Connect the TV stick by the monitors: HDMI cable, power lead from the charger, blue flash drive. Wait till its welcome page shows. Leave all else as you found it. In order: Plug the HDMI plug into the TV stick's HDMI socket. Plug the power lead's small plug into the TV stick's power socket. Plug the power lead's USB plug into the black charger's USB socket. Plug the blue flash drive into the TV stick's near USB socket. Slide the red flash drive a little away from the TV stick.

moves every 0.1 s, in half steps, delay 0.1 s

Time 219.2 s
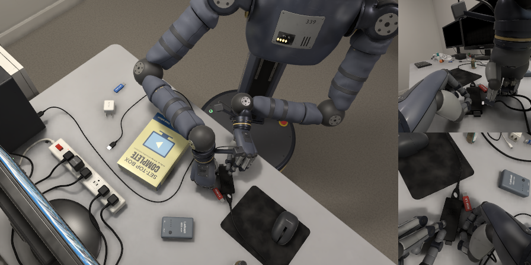C561 R531755349529587539486544411001t517533609i519553607m507545563r490543556l478542551e475714418 L543750351466572440459546579000t518462620i517446626m507457574r490460566l478461560e630736400

Li500505499
Lt497504502i501508497m500500499r500500499l501500499
Ll501500498
Lm500500498r500499498
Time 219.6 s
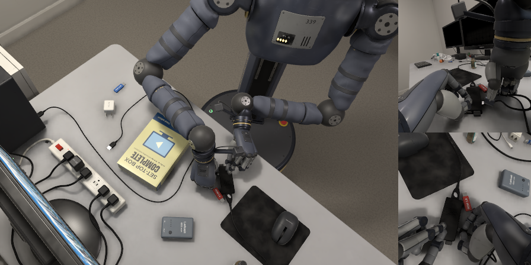C561 R531755349529587539486544411001t517533609i519553607m507545563r490543556l478542551e475714418 L543750351466572440459545579000t519461621i517451625m507457574r490460566l479461560e630736400

R498506501502500499500 Ll500500498
R494500499500500500500 Lt497505502
R493498497499500494500e497504511 Lt497505501i501503499
R493496497496500486500t501510494i501494497 Li500503499
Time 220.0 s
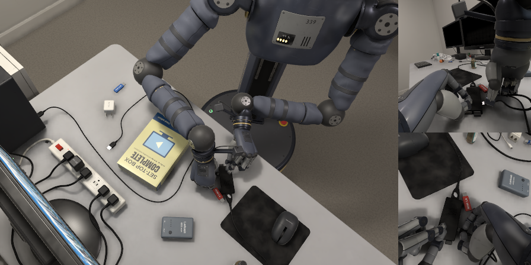C561 R531754349530587539486544411001t517533608i519553608m507545563r490543556l478542551e475715420 L544749351466572440458545579000t519462621i518452625m507457572r491459564l479461557e630736400

R492496498493502478500t501508496i501496498
R492496498494502475500t501507496m500500501r500499501l501499501 Lt496506502m500500499
R493498497495500477500m500500502r500499502 Li501502499
R495500496494500480500i500497498l501499502 Lt497506502i501502499
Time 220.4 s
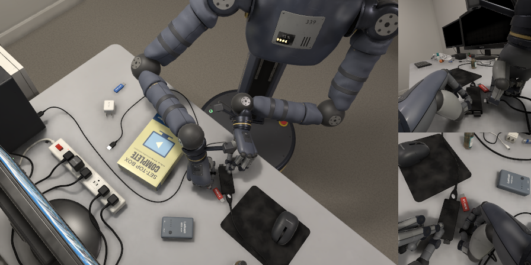C561 R530753349544583535493542409001t517533608i519553608m507545563r490543556l478541551e472715426 L543750351466572440458545579000t519462620i517452625m507457571r491459564l479461557e630736400

R496500498495502484500m500499502
R496500498497502488500
R497502499497500492500 Lt497507501i500501499
hold
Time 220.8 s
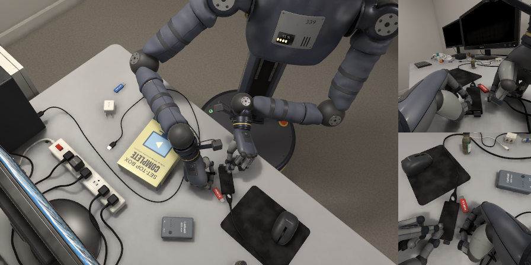C561 R529753349553579532497540408000t517534608i519554608m507544565r490542558l479541553e471715429 L544750351466572440458545579000t519462620i518452625m507457571r491459564l479461557e630736400

hold
Lt496505502
Lt496504502i500501499r499500499
L500504500t497503502i501502499
L500498500t496506502i500500499r500500499
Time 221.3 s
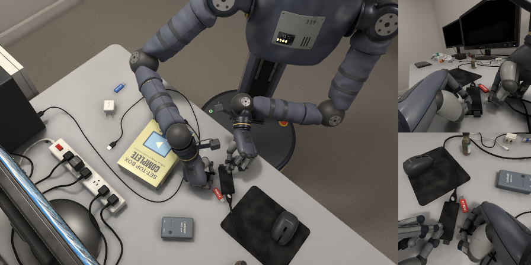C561 R529753348553579531497539408000t517534608i519554608m507544565r490542558l479541553e471715429 L544750351466572440459545579000t519463620i518453624m507457571r490459563l479461557e630736400

L500492500t497504501
L500488500t497504501i500498500
L501488497503502501500t497512503i498485504m500500501r500500501
L501492497506504501500t498527504i496458504m500500502r500500502l500500502
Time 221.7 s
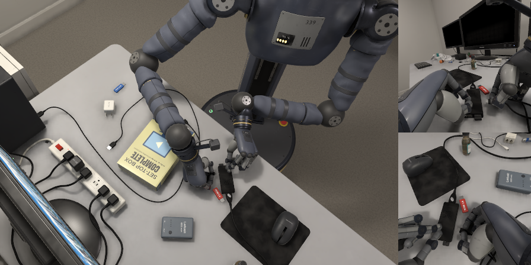C561 R529753348553579532497539408000t517534608i519554608m507544565r490542558l479541553e471715429 L543747351466573441459544580001t516470622i518452625m507457571r490459563l479461557e630735399

L502496496508504502500t499541502i497446500m500500503
L502500496510504501500t499541498i499454495r500500502
L502506496510504501500t497538494l500500501
L502510496509506499500t493531490i500488496
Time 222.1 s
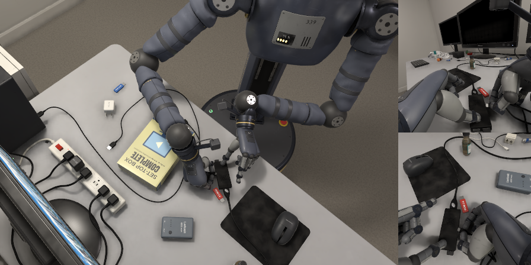C561 R529753348553579531497539408000t517534608i519554608m507544565r490542558l479541553e471715429 L544745350462576447460538583061t522503626i515396624m507457574r490459565l478461559e631735398

L501512497509506499500t491525490i500497499
L501510497509504499500t489517492
L502508496508504497500t488509495
L502504496506506499500t489502498
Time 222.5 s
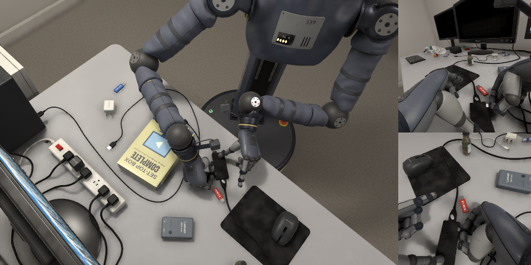C561 R529753348553579532497539408000t517534608i519554608m507544565r490542558l479541553e471715429 L544746349460579454463532587086t518526617i515393623m507457574r490459566l478461559e633735398

L502502496507506500500t491496501i500501500e511496488
L504502495507506500500t494493502
L504500495507504500500t496491504
L501498494507504500500t499490504
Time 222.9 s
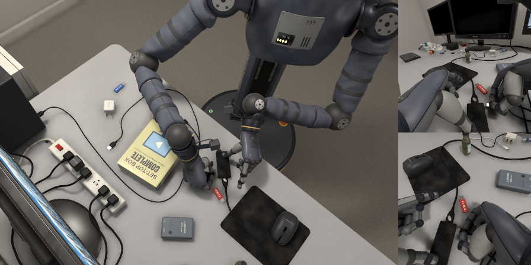C561 R529753348553579532497539408000t517534608i519554608m507544565r490542558l479541553e471715429 L544746348457582461466526591080t510521618i515394623m507457574r490459566l478461559e634734396

L501498494506506501500t501491504
L501500494507506503500t504494503
L502500496508504502500t505498502
L502500496508504502500
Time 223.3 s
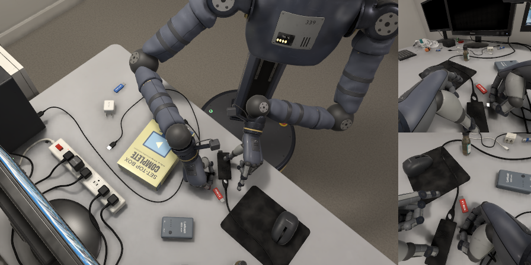C561 R529753348553579532497539408000t517534608i519554608m507544565r490542558l479541553e471715429 L545746348455583467470520593071t513511623i515394623m507457574r490459566l478461559e636734395

L501500494508504502500
L501502494508504502500
L502502496508504502500
L502502496508504502500
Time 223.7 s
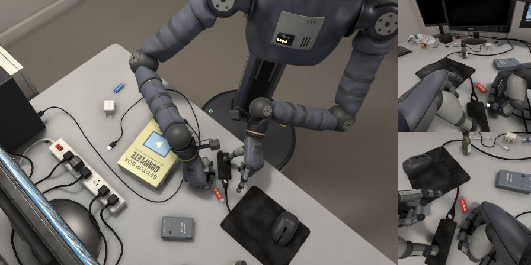C561 R529753348553579532497539408000t517534608i519554608m507544565r490542558l479541553e471715429 L545746347453584474472514595072t515512623i515394623m507457574r490459566l478461559e637734394

L501502494510506501500
L501502494510506501500
L502502496508504502500
L504502495507504500500
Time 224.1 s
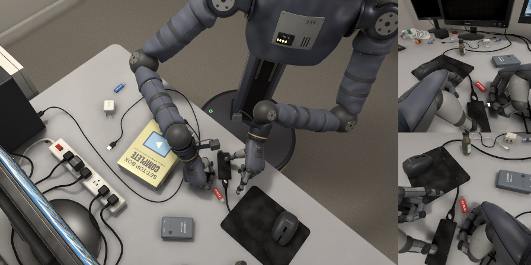C561 R529753348553579532497539408000t517534608i519554608m507544565r490542558l479541553e471715429 L545747346451585482476507597072t515512623i515394623m507457574r490459566l478461559e638733393

L503502493508504502500
L501502494508504502500
L501502494508506502500
L502500496508504502500
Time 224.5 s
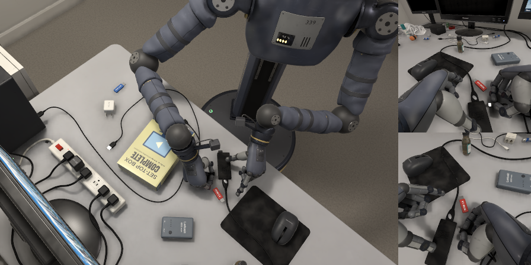C561 R529753348553579532497539408000t517534608i519554608m507544565r490542558l479541553e471715429 L545747345450586489479501598072t515512623i515394623m507457574r490459566l478461559e639733392

L502500499506502501500
hold
hold
hold
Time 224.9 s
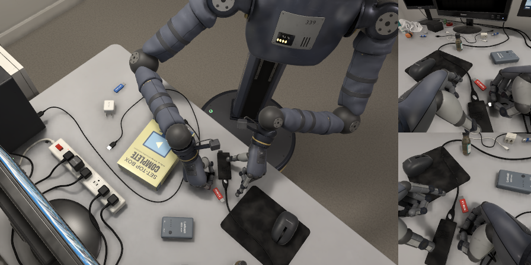C561 R529753348553579532497539408000t517534608i519554608m507544565r490542558l479541553e471715429 L545747345449586491480498598072t515512623i515394623m507457574r490459566l478461559e640732392

hold
hold
hold
hold
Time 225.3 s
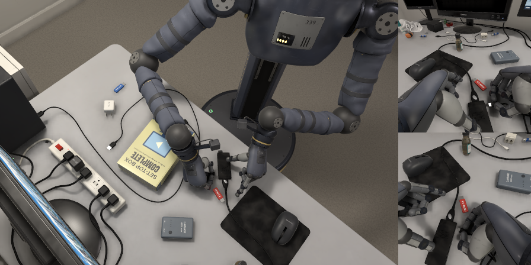C561 R529753348553579532497539408000t517534608i519554608m507544565r490542558l479541553e471715429 L546747345449586491480498598072t515512623i515394623m507457574r490459566l478461559e640732392

hold
hold
hold
hold
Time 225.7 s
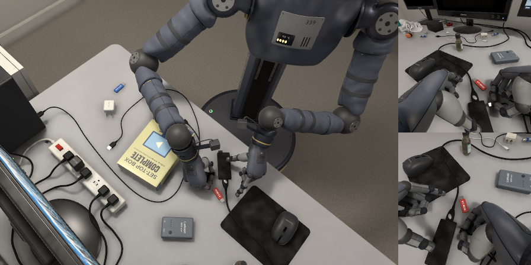C561 R529753348553579532497539408000t517534608i519554608m507544565r490542558l479541553e471715429 L546747345449586491480498598072t515512623i515394623m507457574r490459566l478461559e640732392

hold
hold
hold
hold
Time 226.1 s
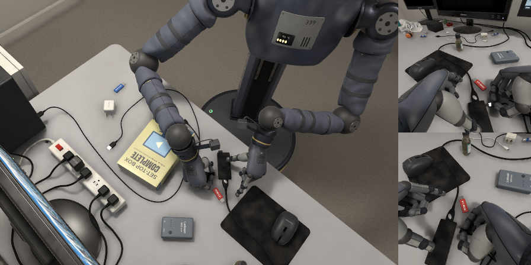C561 R529753348553579532497539408000t517534608i519554608m507544565r490542558l479541553e471715429 L546747345449586491480498598072t515512623i515394623m507457574r490459566l478461559e640732392

hold
hold
hold
hold
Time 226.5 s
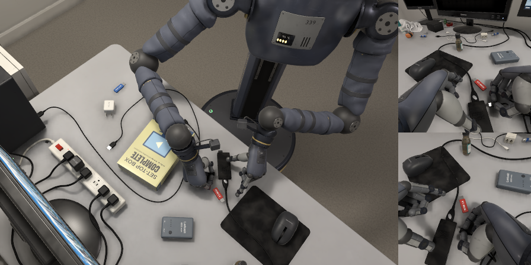C561 R529753348553579532497539408000t517534608i519554608m507544565r490542558l479541553e471715429 L546747345449586491480498598072t515512623i515394623m507457574r490459566l478461559e640732392

hold
hold
hold
hold
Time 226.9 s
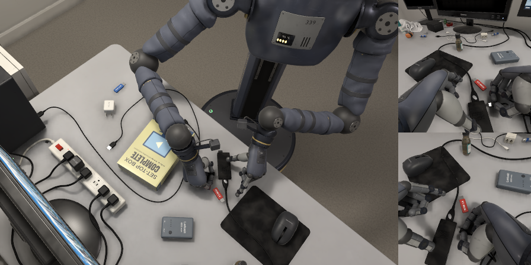C561 R529753348553579532497539408000t517534608i519554608m507544565r490542558l479541553e471715429 L546747345449586491480498598072t515512623i515394623m507457574r490459566l478461559e640732392

hold
hold
hold
hold
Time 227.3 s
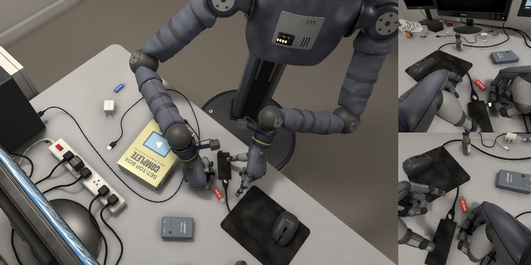C561 R529753348553579532497539408000t517534608i519554608m507544565r490542558l479541553e471715429 L546747345449586491480498598072t515512623i515394623m507457574r490459566l478461559e640732392

hold
hold
hold
hold
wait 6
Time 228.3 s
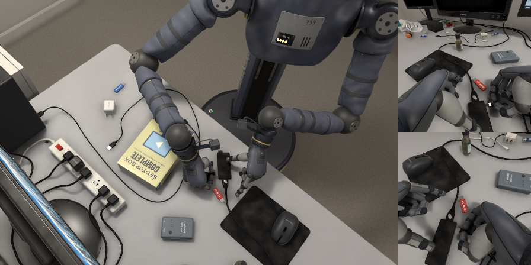C561 R529753348553579532497539408000t517534608i519554608m507544565r490542558l479541553e471715429 L546747345449586491480498598072t515512623i515394623m507457574r490459566l478461559e640732392

hold
hold
hold
hold
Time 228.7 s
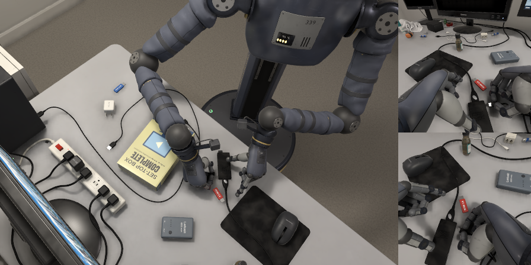C561 R529753348553579532497539408000t517534608i519554608m507544565r490542558l479541553e471715429 L546747345449586491480498598072t515512623i515394623m507457574r490459566l478461559e640732392

hold
hold
hold
hold
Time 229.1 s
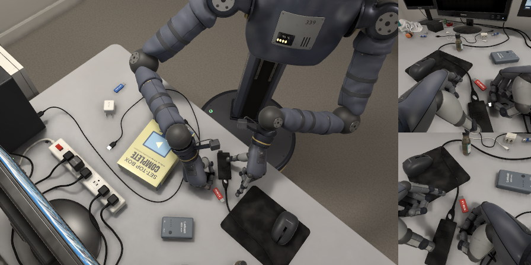C561 R529753348553579532497539408000t517534608i519554608m507544565r490542558l479541553e471715429 L546747345449586491480498598072t515512623i515394623m507457574r490459566l478461559e640732392

hold
hold
hold
hold
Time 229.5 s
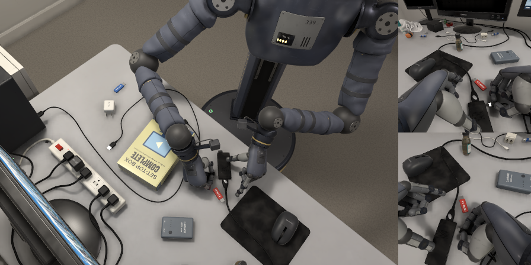C561 R529753348553579532497539408000t517534608i519554608m507544565r490542558l479541553e471715429 L546747345449586491480498598072t515512623i515394623m507457574r490459566l478461559e640732392

hold
hold
hold
hold
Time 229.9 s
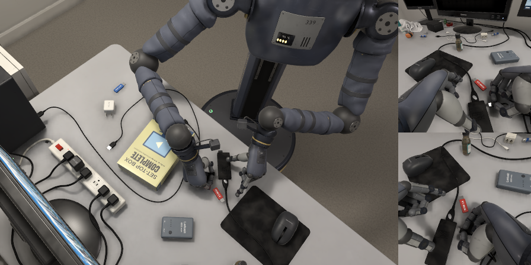C561 R529753348553579532497539408000t517534608i519554608m507544565r490542558l479541553e471715429 L546747345449586491480498598072t515512623i515394623m507457574r490459566l478461559e640732392

hold
hold
hold
hold
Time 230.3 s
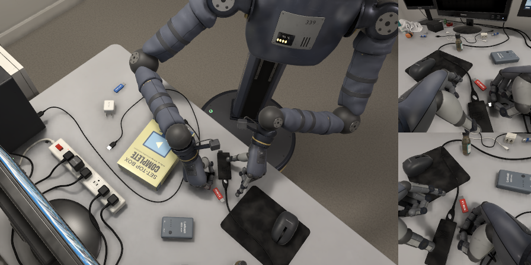C561 R529753348553579532497539408000t517534608i519554608m507544565r490542558l479541553e471715429 L546747345449586491480498598072t515512623i515394623m507457574r490459566l478461559e640732392

hold
hold
hold
hold
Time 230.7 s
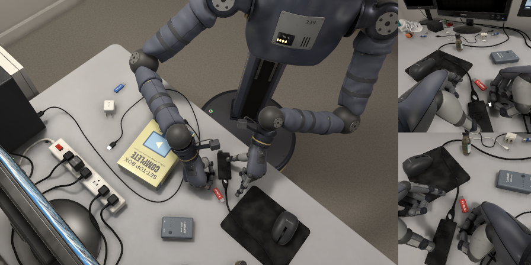C561 R529753348553579532497539408000t517534608i519554608m507544565r490542558l479541553e471715429 L546747345449586491480498598072t515512623i515394623m507457574r490459566l478461559e640732392

hold
hold
hold
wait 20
L497502525500508500500e509498499
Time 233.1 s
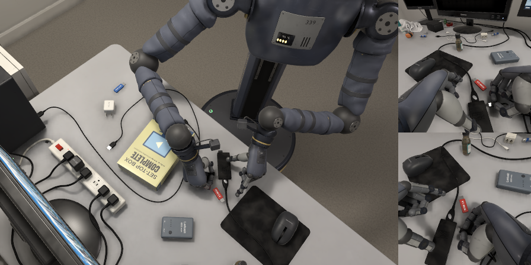C561 R529753348553579532497539408000t517534608i519554608m507544565r490542558l479541553e471715429 L546747345449586491480498598072t515512623i515394623m507457574r490459566l478461559e640732392

L493504549500516500500
L494508554500516500500
L495514545500514500500
L498522527
